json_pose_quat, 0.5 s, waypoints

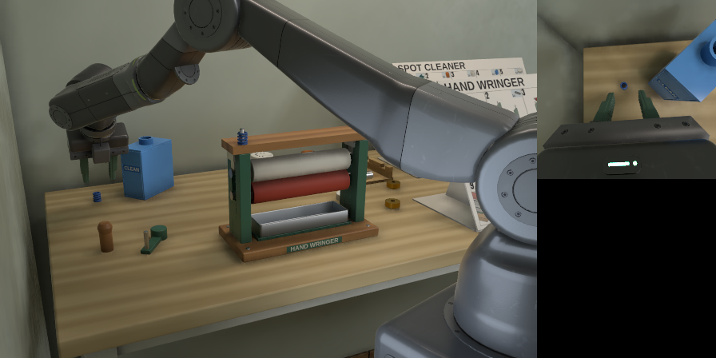R 884 162 891, 48 -12 -87, -24 -97 0, 42. Base. Camera -160 549 1230, 74 -60 -32, -63 -78 0
{"arm": {"position": [0.884, 0.162, 0.891], "rotation": [0.033, 0.959, -0.119, 0.253], "gripper": 0.042}, "base": [0.000, 0.000, 0.000]}

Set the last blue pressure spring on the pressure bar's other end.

{"arm": {"position": [0.910, 0.163, 0.843], "rotation": [0.035, 0.958, -0.123, 0.257]}}
